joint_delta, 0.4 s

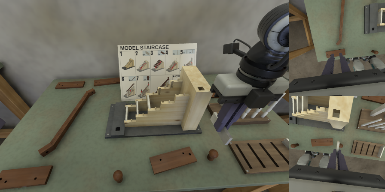R joints 123 60 -108 125 -71 91 63, 353 -246 922, 0 -1 -100, -2 -100 1, 7. L joints 101 74 -79 109 -79 109 37, 389 379 953, 0 0 -100, 0 -100 0, 22. Torso joints 260. Base. Head -5 42. Camera 153 -7 1236, 74 -6 -67, -8 -100 0

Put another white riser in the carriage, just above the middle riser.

R480286528303552481508493 L500500500500500499500500 B500500500
